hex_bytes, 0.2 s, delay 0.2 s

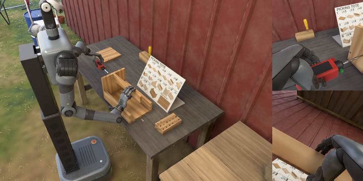R -54 1079 1224, 65 9 76, 7 -100 6, 65, tips 17 6 124, 27 88 125, 6 87 125, -16 89 121. L -339 1087 1608, 26 89 -38, -81 -1 -59, 35, tips 17 -20 124, 26 -72 124, 6 -71 124, -15 -71 121. Base. Camera 2048, -1 66 76, 100 1 0

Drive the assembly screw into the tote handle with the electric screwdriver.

8008008008008008008158008677F37F67CE7F98007F07FA8048087FA800800800800800800CA8800800800800800800800800800800800800800800800
